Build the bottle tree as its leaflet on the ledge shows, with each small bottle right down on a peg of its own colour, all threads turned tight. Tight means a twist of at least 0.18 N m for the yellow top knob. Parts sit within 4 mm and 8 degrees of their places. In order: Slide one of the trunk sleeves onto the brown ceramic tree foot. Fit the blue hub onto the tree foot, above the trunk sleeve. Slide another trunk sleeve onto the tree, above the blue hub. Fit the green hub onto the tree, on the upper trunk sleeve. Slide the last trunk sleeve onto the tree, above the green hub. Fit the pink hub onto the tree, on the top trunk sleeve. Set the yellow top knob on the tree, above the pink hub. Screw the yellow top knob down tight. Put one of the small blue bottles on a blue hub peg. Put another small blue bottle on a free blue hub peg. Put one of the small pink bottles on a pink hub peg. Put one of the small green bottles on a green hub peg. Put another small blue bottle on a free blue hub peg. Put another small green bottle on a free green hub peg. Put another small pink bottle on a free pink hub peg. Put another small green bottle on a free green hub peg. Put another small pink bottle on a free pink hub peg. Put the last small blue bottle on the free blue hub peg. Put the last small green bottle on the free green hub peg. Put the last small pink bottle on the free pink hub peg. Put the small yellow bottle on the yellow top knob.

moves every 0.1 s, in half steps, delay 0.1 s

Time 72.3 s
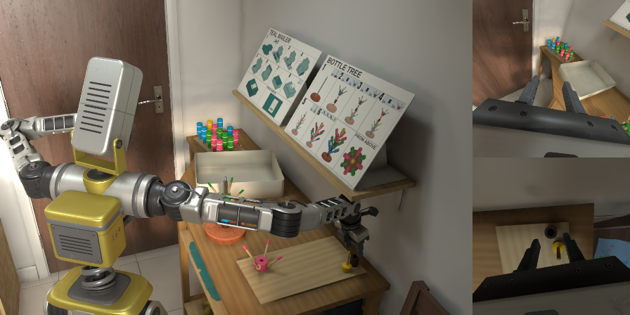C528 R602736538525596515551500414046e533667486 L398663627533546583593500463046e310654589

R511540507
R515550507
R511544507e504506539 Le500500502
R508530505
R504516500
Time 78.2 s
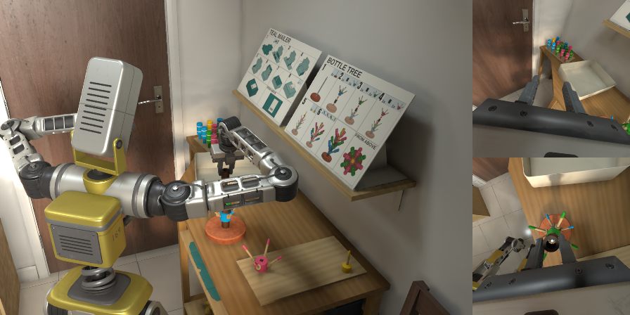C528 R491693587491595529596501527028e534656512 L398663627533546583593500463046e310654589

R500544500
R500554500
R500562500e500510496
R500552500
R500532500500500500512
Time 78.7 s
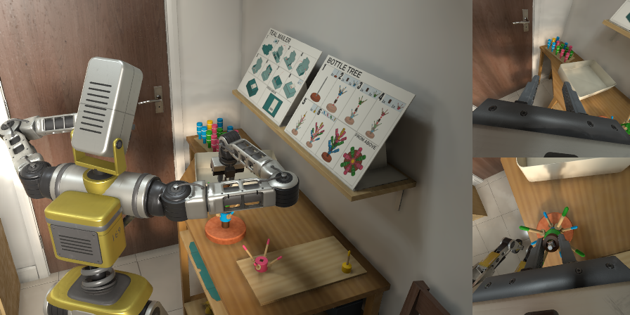C528 R491705587491596528596501527028e535658511 L398663627533546583593500463046e310654589

R500514500
R500502500
R502488496
R503472492
R503454486
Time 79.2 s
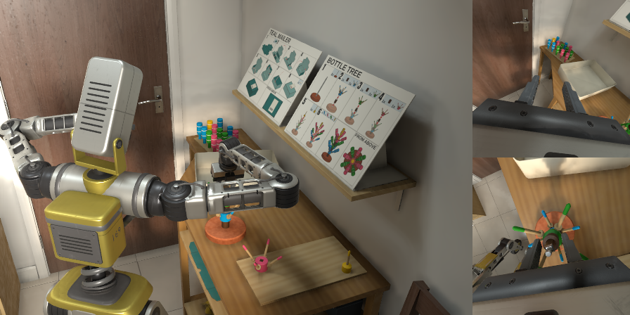C528 R491708587492596528596501527040e535659510 L398663627533546583593500463046e310654589

R504444482500500500490
R506452482500494500500
R508470483500488500500
R519488472500478500500
R530502457500470500500
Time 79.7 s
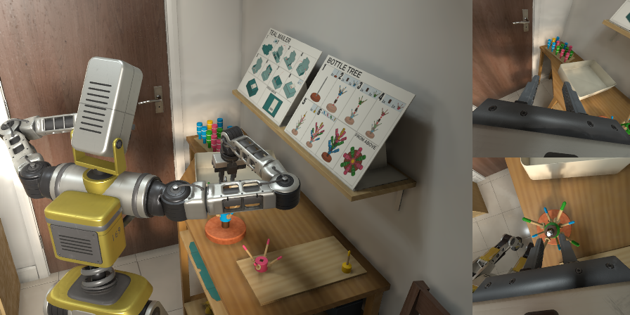C528 R493697582490595528594500533030e535658504 L398663627533546583593500463046e310654589

R546522440500466500500
R557538429500464500500
R563548426500466500500
R563552426498468500500
R563552426498470500500e471524419
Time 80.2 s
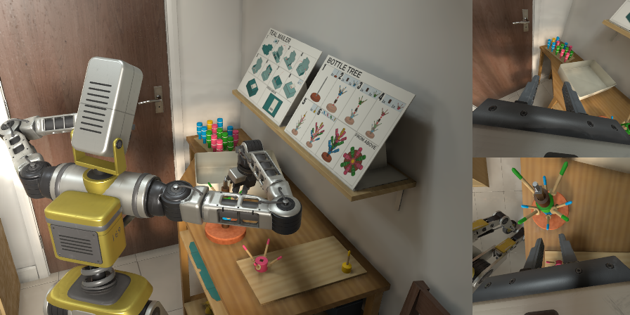C528 R507705565481595524580500560030e531665480 L398663627533546583593500463046e310654589

R563552424500472498500e467526423
R565550424500472498500e466522431
R565550424500470500500
R565548424498470500500
R563548424498470498500
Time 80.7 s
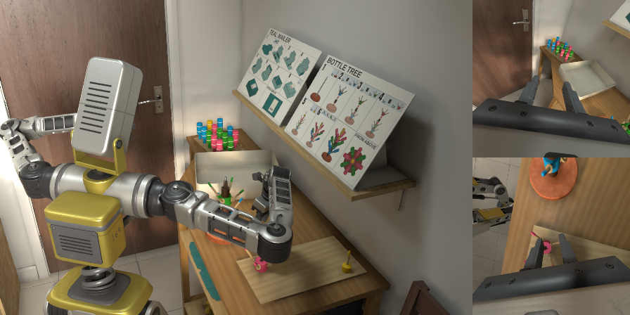C528 R525719544476595518561500579030e523670462 L398663627533546583593500463046e310654589

R561544427500470498500e479506470
R554538435500472500500e484508478
R540526454500480500500
R525516472500488498500
R509506485498494498500
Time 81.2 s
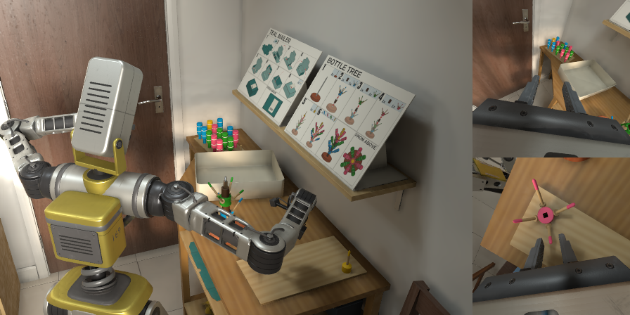C528 R539729528472595512541500591030e519671457 L398663627533546583593500463046e310654589

R502502496
hold
R500500502
hold
hold
R498510502
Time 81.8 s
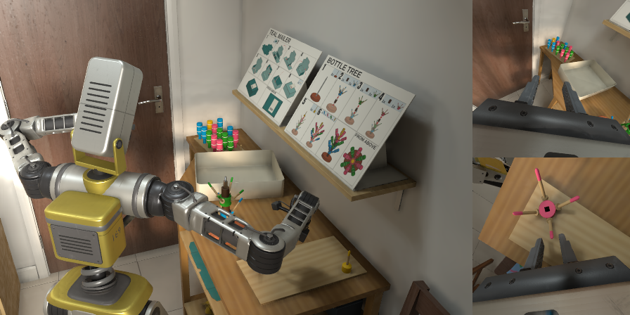C528 R539729527473596511540500592030e519670457 L398663627533546583593500463046e310654589

R494522503
R487540505
R485550507
R487544505e503508506
R492530503
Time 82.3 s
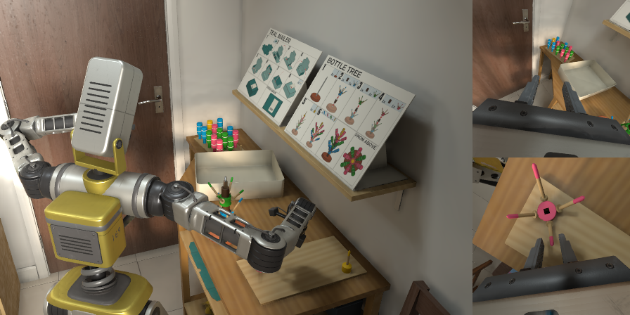C528 R537738528473596511540501592030e520671459 L398663627533546583593500463046e310654589

R496514502502500500500
hold
hold
R500500500500500500470
hold
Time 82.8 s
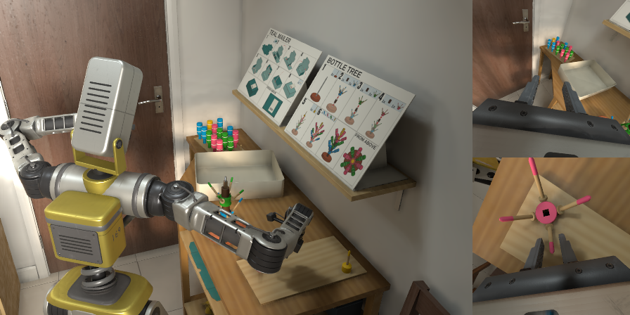C528 R536741528473596512540500592028e520671458 L398663627533546583593500463046e310654589

hold
hold
R500498500
R500486500
R500470502
R496452504500504500500
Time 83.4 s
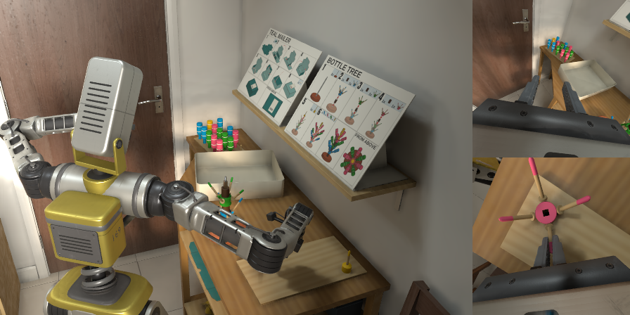C528 R536739528473596512540500592007e520671458 L398663627532546583593500463046e310654589

R489436509500510500500
R470426525500518500500e495504493
R450422540502522500500
R439422551502524500500
R435424552500524502500
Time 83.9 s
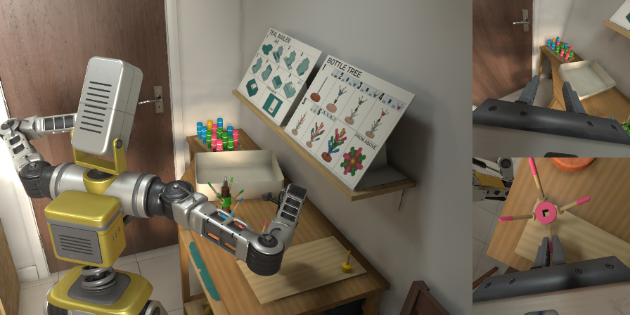C528 R528720534476596516552499585007e519670457 L398663627532546583593500463046e310654589

R435424554500526502500
R435424552502528502500e526498541
R435422552502530502500
R437420550500532502500
R439418549498534502500
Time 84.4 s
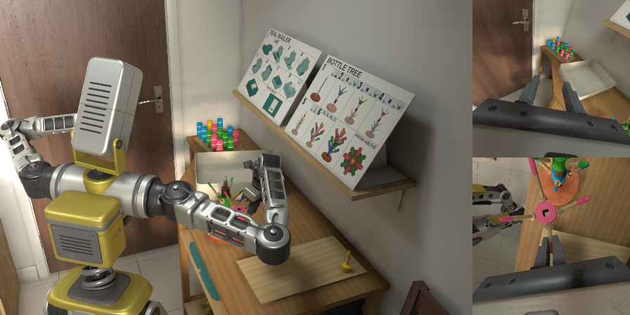C528 R510699549480595522572499569007e527668470 L398663627532546583593500463046e310654589

R443416549500536502500
R448418545500534502500
R454428540500530502500
R467448529500522500500
R478468518500514500500
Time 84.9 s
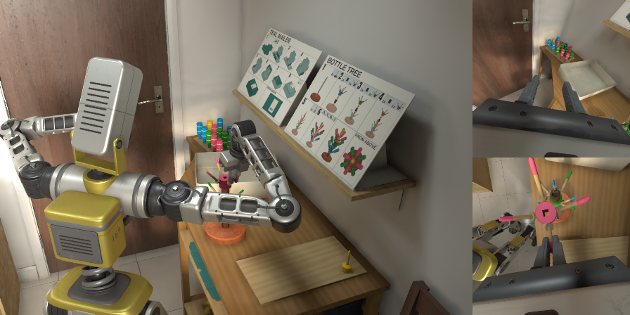C528 R497680560486596526588500547007e534661488 L398663627532546583593500463046e310654589

R491484507500508502500
hold
R500500500
hold
hold
hold
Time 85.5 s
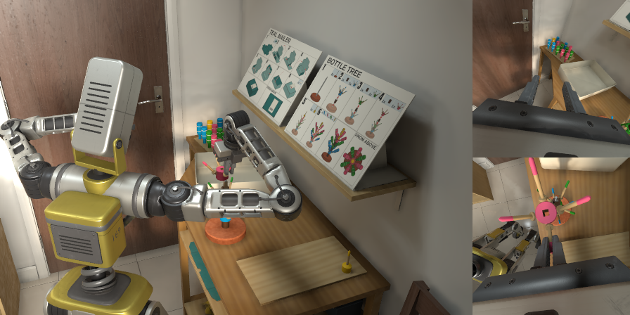C528 R494675562488596527591500541007e535659494 L398663627533546583593500463046e310654589

hold
R503502510
R506502523
R508504539500498498500
R509506549
R510514545500498498500
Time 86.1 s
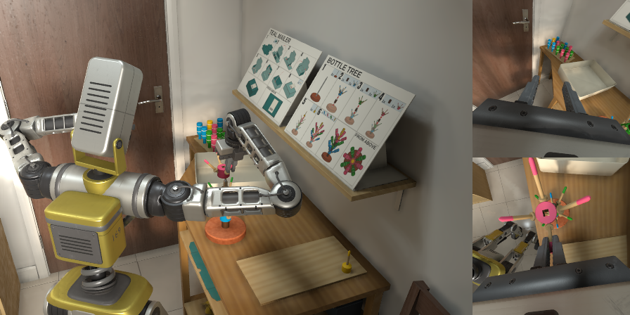C528 R496676568488596527591500541007e535658498 L398663627532546583593500463046e310654589

R509520535
R504526520
R501528506502500500500
R500530500
R500530498
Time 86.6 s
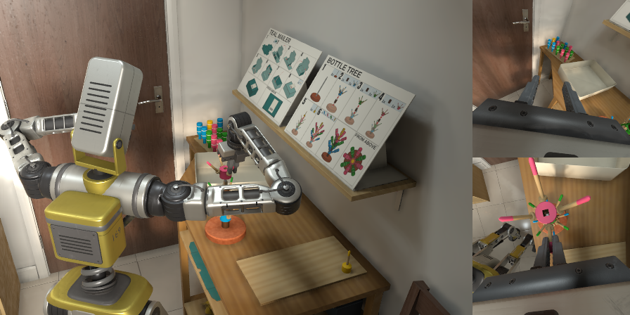C528 R497683574488596527591499542007e535659501 L398663627533546583593500463046e310654589

R500528500
R500520500
R500512500
hold
hold
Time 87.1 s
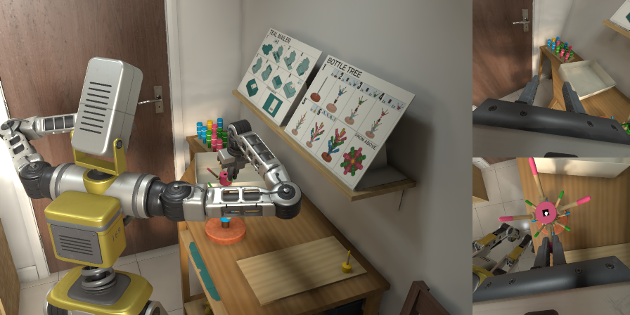C528 R497688574488596527591499542007e535660499 L398663627533546583593500463046e310654589

hold
hold
hold
R500498500
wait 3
R500510500
R500520500
R500524500
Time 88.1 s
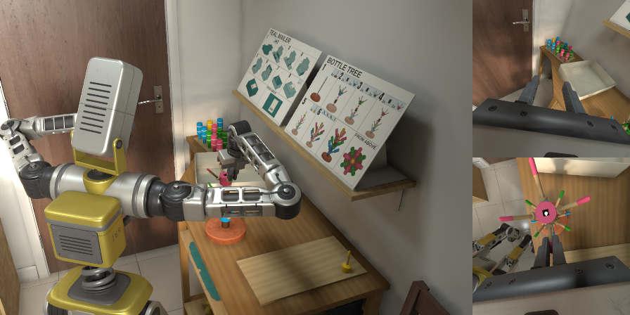C528 R497690574488596527591499542007e535660499 L398663627533546583593500463046e310654589

R500522500500500500515
R500514500
hold
hold
R500498498
R502488496
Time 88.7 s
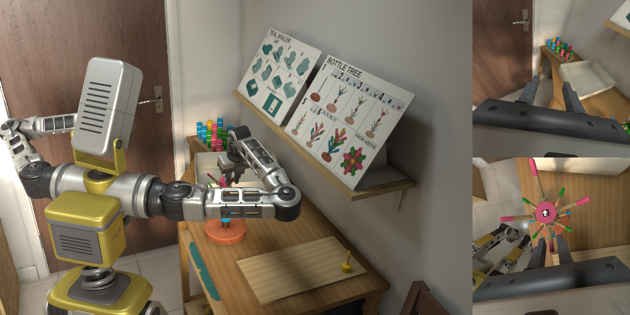C528 R497693574488596527591499542022e535661498 L398663627533546583593500463046e310654589

R505472492
R505452486
R508442483500500502528
R509454485499502506500
R513476485501506508500
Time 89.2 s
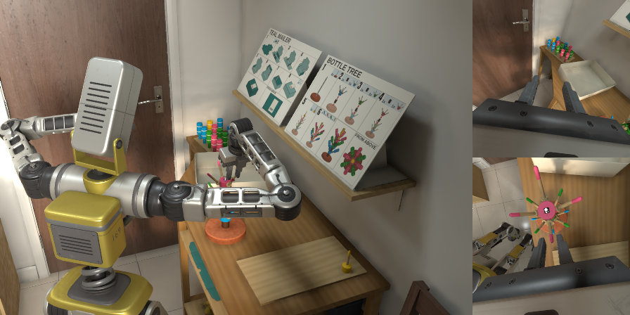C528 R499682571487595527591500542039e535660497 L398663627533546583593500463046e310654589

R526506480501510512500
R541532470501512514500
R556554459499514512500
R563568450497516510500e476526413 Le500498500
R567572446495516508500e471526419
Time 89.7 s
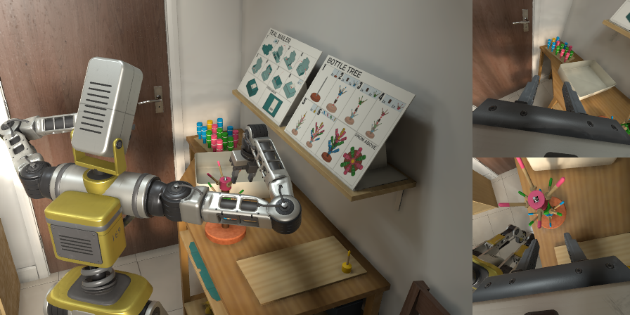C528 R509689563480594529594510532050e531664479 L398663627533546583593500463046e310654589

R567570444495516506500e468520429
R568570440492516503500e468512435
R570568440492514503500e471508447
R570566440492514503500e474504457
R572564440492516501500e477506466
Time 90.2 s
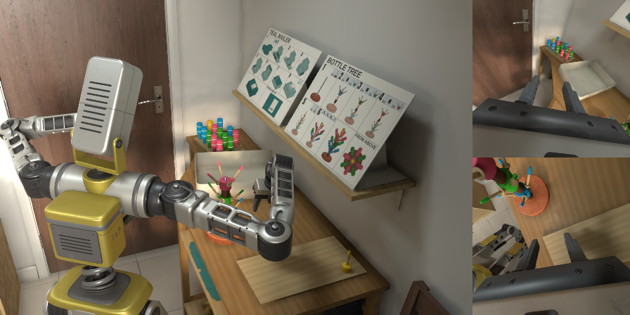C528 R526706549479594527597516519050e524667465 L398662627533545583593500463046e310654589

R574560441492518499500
R578558441490518499500
R580556441490518499500
R582554443488520497500
R587552448488522495500e507504511
